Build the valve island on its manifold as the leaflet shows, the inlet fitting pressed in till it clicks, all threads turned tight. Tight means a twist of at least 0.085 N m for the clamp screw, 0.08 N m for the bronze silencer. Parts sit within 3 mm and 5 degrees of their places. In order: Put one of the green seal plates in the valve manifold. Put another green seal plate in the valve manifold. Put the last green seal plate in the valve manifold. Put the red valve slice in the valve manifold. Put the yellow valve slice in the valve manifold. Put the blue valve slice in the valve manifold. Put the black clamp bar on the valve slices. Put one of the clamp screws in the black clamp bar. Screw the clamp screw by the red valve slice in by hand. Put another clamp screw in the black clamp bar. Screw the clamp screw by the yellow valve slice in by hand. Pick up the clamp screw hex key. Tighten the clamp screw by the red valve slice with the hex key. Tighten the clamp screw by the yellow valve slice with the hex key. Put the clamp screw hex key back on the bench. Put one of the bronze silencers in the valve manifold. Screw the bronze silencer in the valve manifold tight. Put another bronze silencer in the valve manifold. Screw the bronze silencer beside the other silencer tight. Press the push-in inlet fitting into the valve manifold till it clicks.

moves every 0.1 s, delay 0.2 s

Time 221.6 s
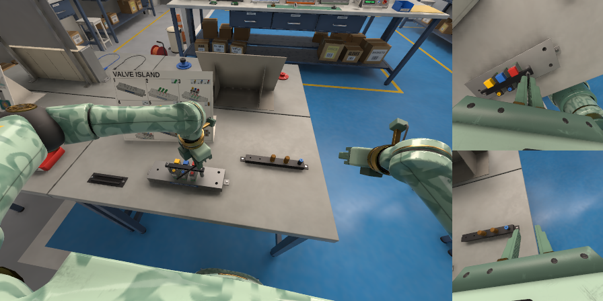C551 R595608329510577563599499485031e617587230 L475620331501600500569500427004e406554308

L489496501499448500500
L489499502500445500500
L489500502500445500500
L489499502500445500500
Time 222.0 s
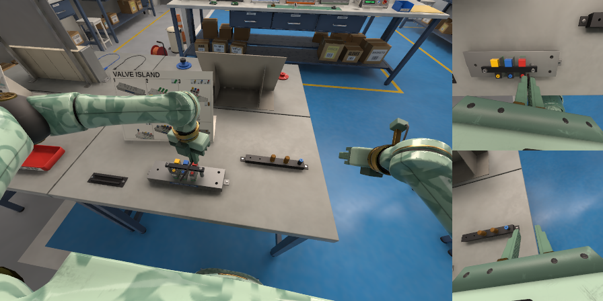C551 R595608329510577563599499485031e617587230 L471616331501600500598499481004e403549308

L488499502500445500500
L489499502500444500500
L488500501499444500500
L489500502499445500500
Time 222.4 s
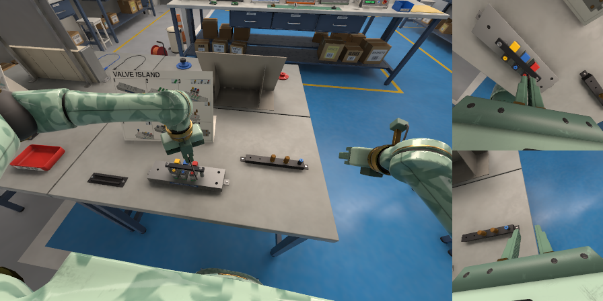C551 R595608329510577563599499485031e617587230 L466616332501600501575499566004e400546307

L488500502500444500500e494488498
L489499502500444500500e495489498
L489499501500444500500
L489499501499444500500
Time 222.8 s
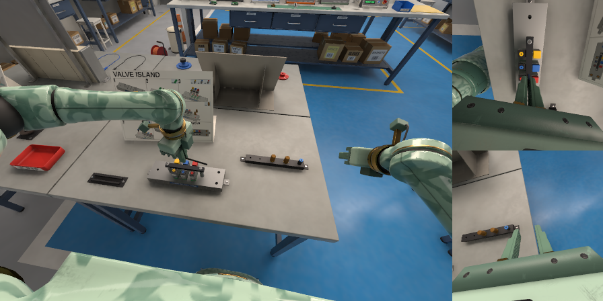C551 R595608329510577563599499485031e617587230 L462616333501600501515499599004e397542306

L488500501499445500500
L489499502500445500500
L489500502500444500500
L489499502500445500500
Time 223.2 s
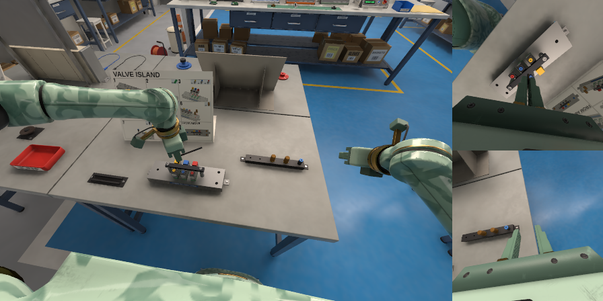C551 R595608329510577563599499485031e617587230 L457616334501600500431501573004e395540304

L489499502500444500500
L489499502500444500500
L489500502500445500500e497491498
L488500501500445500500
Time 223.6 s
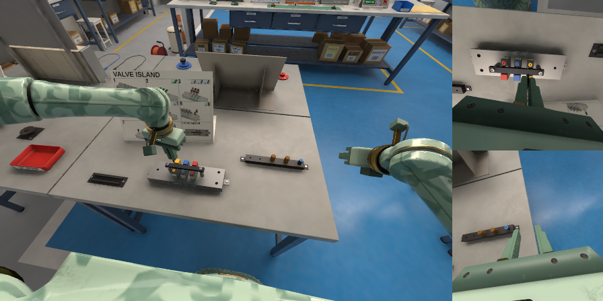C551 R595608329510577563599499485031e617587230 L453616335501600500401501511004e392537303

L489499501500445500500
L489499502500445500500
L489500502500446500500
L490502502500449500500
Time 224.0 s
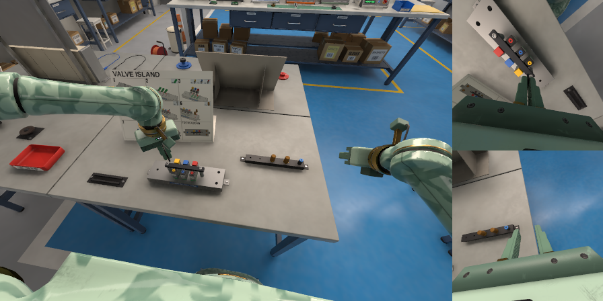C551 R595607329510577563599499485031e617587231 L448616336501600500429500429004e390534301

L493507501500463500500
L496511500500479500500
L498509499500490500500
hold
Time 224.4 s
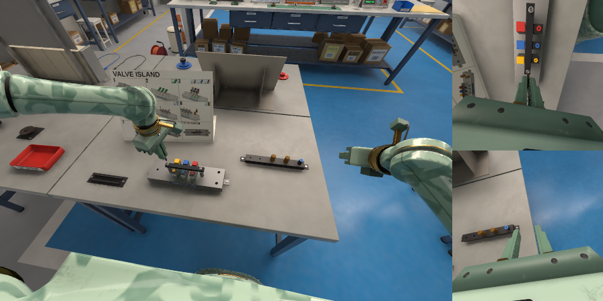C551 R595607329510577563599499485031e617587231 L445618336501600499474500403004e389534300

L500500500
hold
hold
L500503500
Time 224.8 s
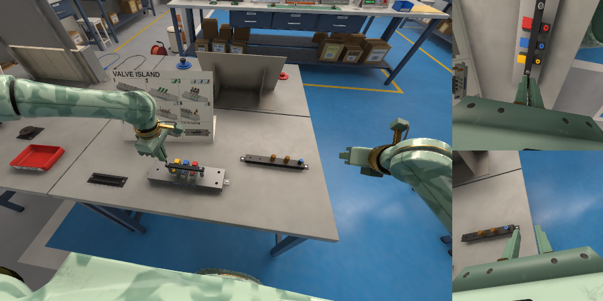C551 R595607329510577563599499485031e617587230 L444620336501600499480500402004e390534300

L501506500
L501507499
L500506499501501500500
L500504500501510500500
L500501501500519500500
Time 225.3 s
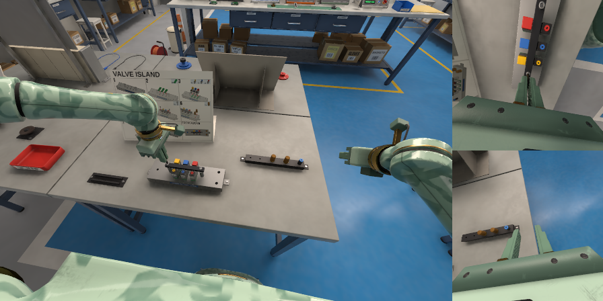C551 R595607328510577563599499485031e617587230 L445623336501600500479500402004e390536301

L500500501500523500500
L501500501500523500500
L501501501500524500500
L501501501500527500500
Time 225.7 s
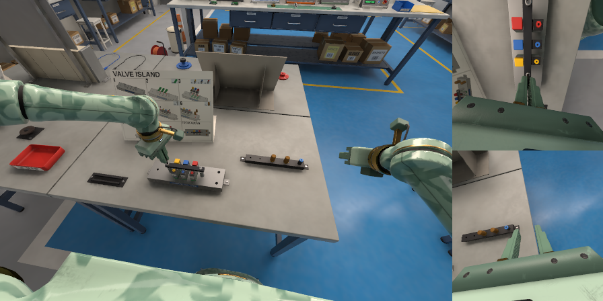C551 R595607329510577563599499485031e617587231 L445623337501600500452500412004e390537301

L501501502500538500500e500502500
L502501502500550500500
L502501502500557500500
L502501501501559500500
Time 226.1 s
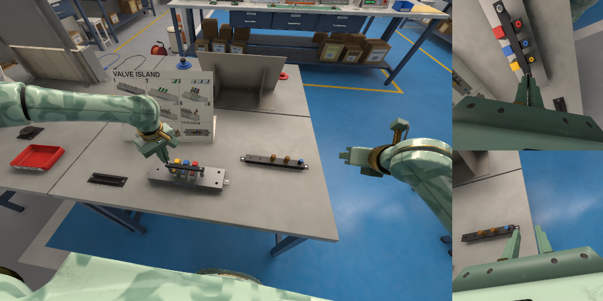C551 R595607329510577563599499485031e617587231 L445623337501600499420500440004e391538301

L502501500501558499500
L502501499500558500500
L503501498500558500500e502504501
L504501498500558500500
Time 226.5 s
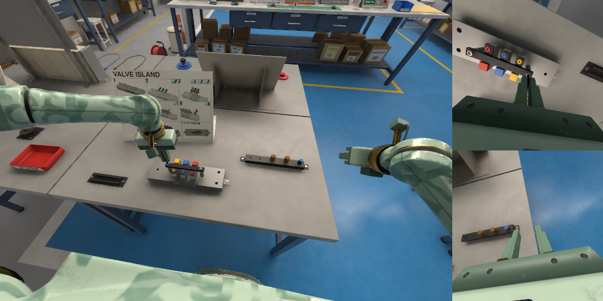C551 R595608329510577563599499485031e617587231 L446623337501600500402501520004e390541301

L504501498500559500500
L503501498500558500500
L502501498500550499500
L501501498500540499500
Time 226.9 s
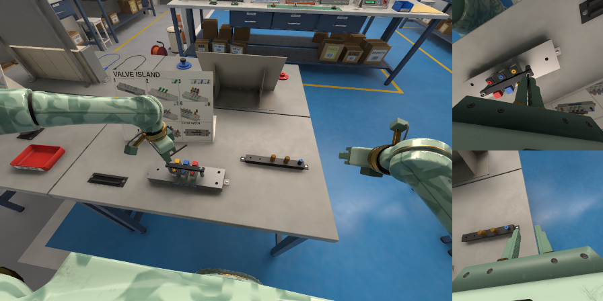C551 R595608329510577563599499485031e617587231 L447623337500600499449500586004e391543301

L501501499500525499500
hold
hold
L501501500501501500500
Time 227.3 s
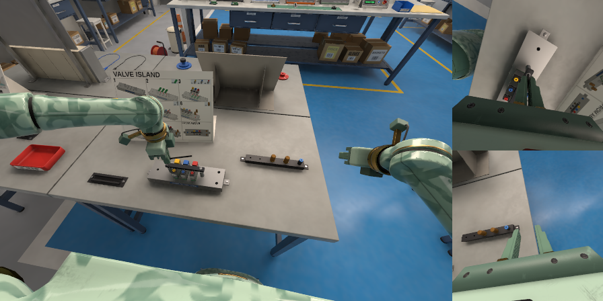C551 R595608329510577563599499485031e617587231 L447623336500600499493501600004e390544300

hold
hold
L501501499500518499500
L501501498500533499500e500500500
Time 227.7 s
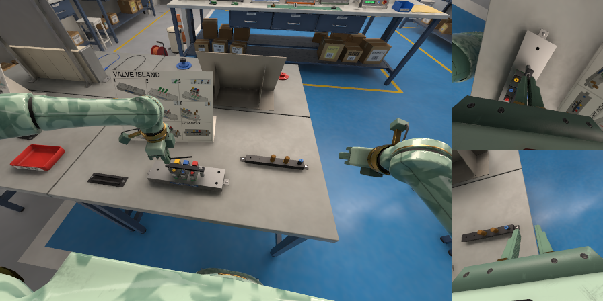C551 R595608329510577563599499485031e617587231 L447623336500600500494500600004e390544300

L501501498500526500500
L501501499501511500500
hold
hold
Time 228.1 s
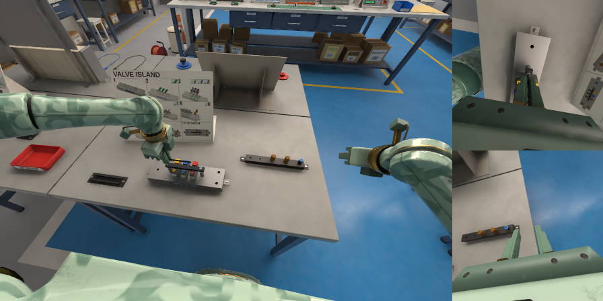C551 R595608329510577563599499485031e617587231 L447623336500600500524500597005e390544300

L500501499500519500500
L500501498500533500500
L500501499500527499500
hold
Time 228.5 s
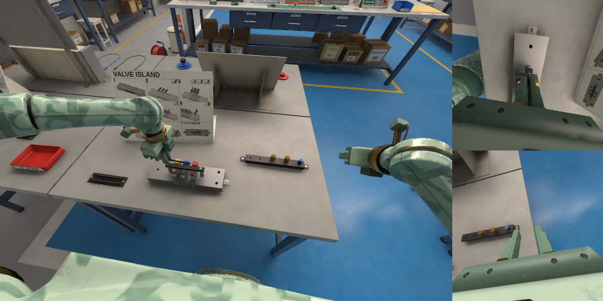C551 R595608329510577563599499485031e617587231 L447623336500600500539500592005e389544300

hold
hold
L500501499500519500500
L500501498500533500500
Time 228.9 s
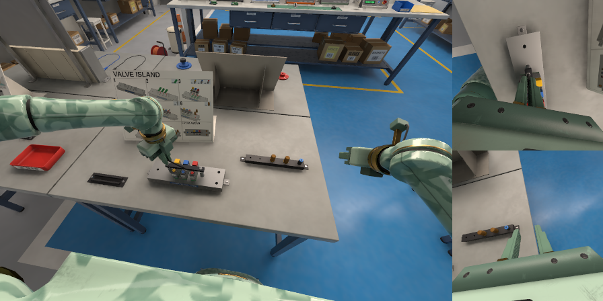C551 R595608329510577563599499485031e617587231 L447623336500600500553500585005e389545300

L500501499501527500500
L500501499501512499500
hold
hold
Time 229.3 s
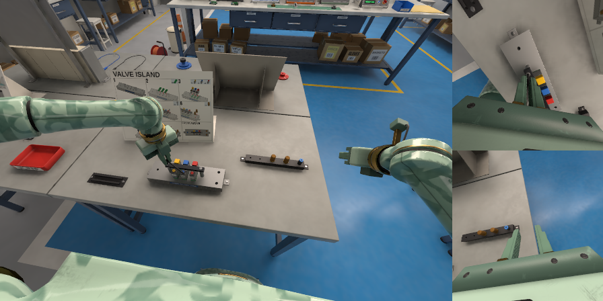C551 R595608329510577563599499485031e617587230 L447623335500600500576500565007e389546299

R489501501493509508493e490508518 L501501499500491500500
R477502503487518517500e481511535 L501501500500481500500
R466501505484525526500e477509543 L501501500500479500500
R460500506485529532500 L502501500500482499500
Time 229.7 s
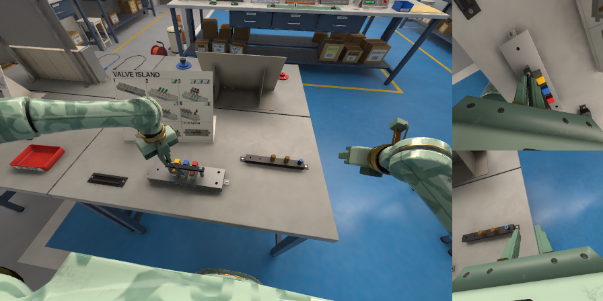C551 R590608329508583555596508473024e613589238 L447623335500600500567500574005e389545299

R456498507487532536500 L501500500500489499500
R454496508489534536500 L501497499
R455495508489537533500e480506520 L501484499500499500500
R456493507488539530500e479505519 L502469499500499500500
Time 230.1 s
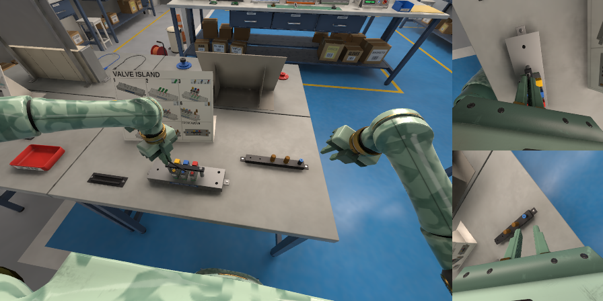C551 R575608332489591540568536436024e605591251 L447623335500600500554500584004e389545299

R457491505484539528500e482500521 L504458498499495501500
R459490502480538527500e487495521 L510457496496489502500
R462489501477537526500e490493520 L526466491490475504500
R465488500476537525500e492492518 L542478486484461505500
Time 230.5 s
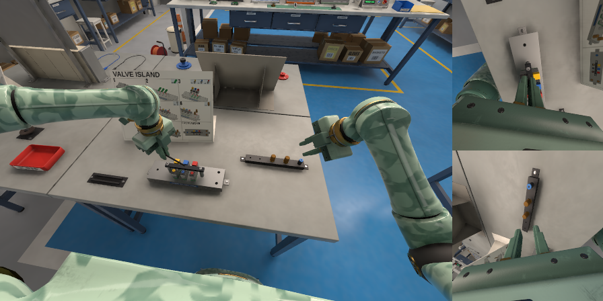C551 R557605335471590534506537407024e598591260 L448611335500600500550501587004e389537300

R467487500475538523500e493492516 L551490482481454503500
R468485500474540520500e494491516 L555495481480451500500
R469485499473539516500e495487518 L556497482481451496500
R472485498470539515500e497484518 L558498484481450493500
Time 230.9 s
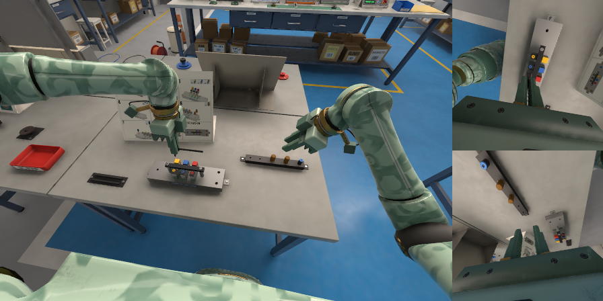C551 R542600335457587524448497415024e594588267 L465603329501597477498523597004e404531309

R475484497468537515500e498483517 L559498486483450489500
R476484497467535517500e498487513 L559497487485450487500e497510499
R475485498470532521500e496498505 L558497489488451484500e492510497
R474488499475530523500 L556496491490453483500e493507497
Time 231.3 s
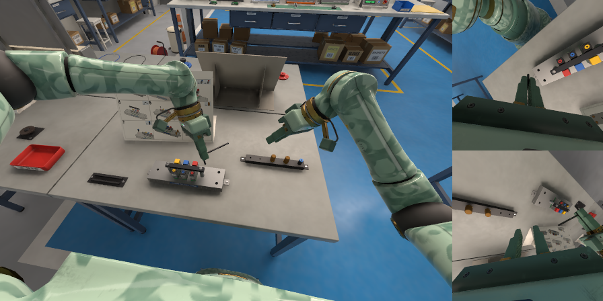C551 R530594334448585513418456464024e593581274 L489602322533587463441549565004e409534312

R477499500485519516500 L543496495494462485500e495502498
R481507502494509508500 L531497497497473488500e500495500
R488507501499503503500 L516498498499486493500
R496503500 L505498499500495497500
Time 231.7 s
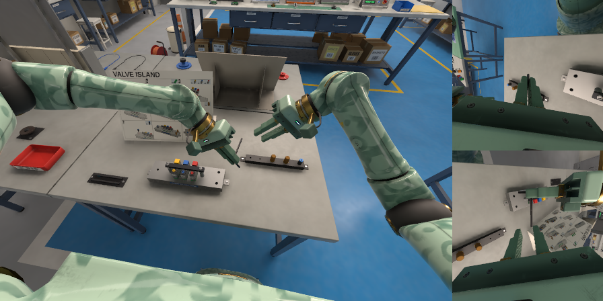C551 R520592335432572510428431509024e589585273 L509601319566573483428568516004e408535312

hold
L500500499
hold
R499500500
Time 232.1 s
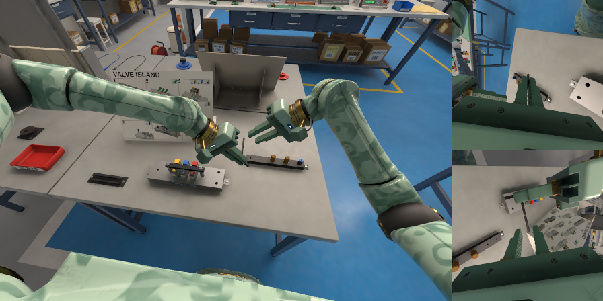C551 R518593335431571511429430510024e588586272 L512600319570570488430571510004e408534312

R495506501499500500500
R490511502499501500500
R488513503499501500500
R488512503
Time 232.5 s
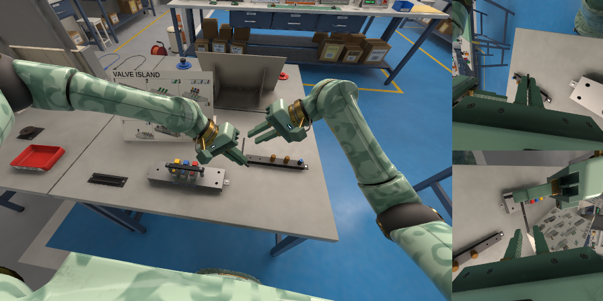C551 R516596335431571511429430511024e587587272 L512601319570570488430571510004e409534312

R490510501
R492509500500501500500
R495505500
hold
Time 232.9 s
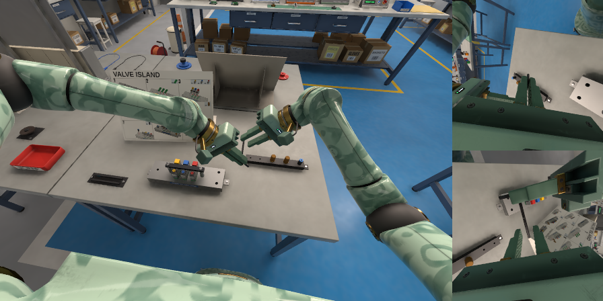C551 R512600336431571510430430512024e583589272 L512601319570570488430571510004e409534312

hold
R501499499500500500477
hold
hold
